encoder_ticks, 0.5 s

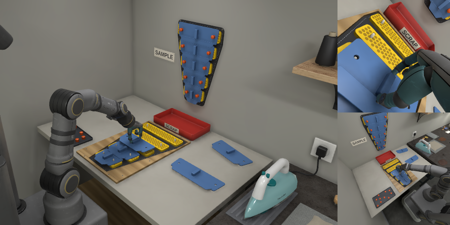R joints -16 8 2 115 -28 24 40, 500 118 50, 0 0 -100, 100 -1 0, 27, tips 13 12 105, 13 66 105, 5 38 52. Torso joints 483. Base. Camera -320 -827 809, 66 60 -44, 69 -73 4
1867,2142,2067,3352,1733,2322,2504,27,13,12,105,13,66,105,5,38,52,483,0,0,2048

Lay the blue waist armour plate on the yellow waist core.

1861,2156,2059,3365,1709,2295,2526,13,13,13,105,13,66,105,5,37,53,483,0,0,2048
